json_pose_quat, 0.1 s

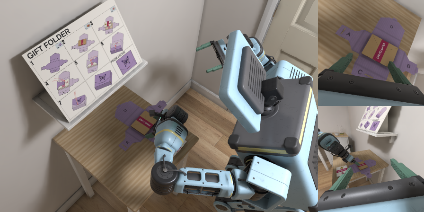R 456 -234 269, 70 69 -20, 71 -64 28, 110. L 571 86 54, 56 2 -83, 7 -100 2, 103. Base. Camera 253 774 1311, 22 -53 -82, -91 -42 2
{"right": {"position": [0.456, -0.234, 0.269], "rotation": [0.154, -0.666, -0.393, -0.615], "gripper": 0.110}, "left": {"position": [0.571, 0.086, 0.054], "rotation": [0.001, 0.955, 0.037, 0.296], "gripper": 0.103}, "base": [0.000, 0.000, 0.000]}

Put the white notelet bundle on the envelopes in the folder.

{"left": {"position": [0.563, 0.089, 0.054], "rotation": [0.022, 0.952, -0.043, 0.302]}}
